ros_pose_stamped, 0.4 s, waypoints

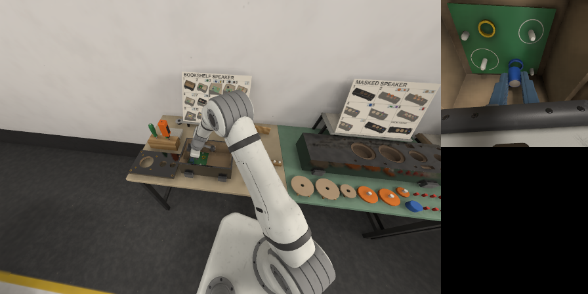R 402 513 74, -12 34 -93, -94 -35 -1, 19. Base. Head 21 51. Camera -6 177 806, 58 22 -78, 35 -94 0
pose: {position: {x: 0.4015, y: 0.5130, z: 0.0738}, orientation: {x: -0.809, y: 0.559, z: 0.147, w: 0.106}}
gripper: {position: 0.0194}
base: {forward: 0.0000, left: 0.0000, turn_left: 0.000}
head: {pan: 0.358, tilt: 0.898}

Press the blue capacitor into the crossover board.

pose: {position: {x: 0.3978, y: 0.5116, z: 0.0618}, orientation: {x: -0.803, y: 0.567, z: 0.145, w: 0.109}}
gripper: {position: 0.0004}
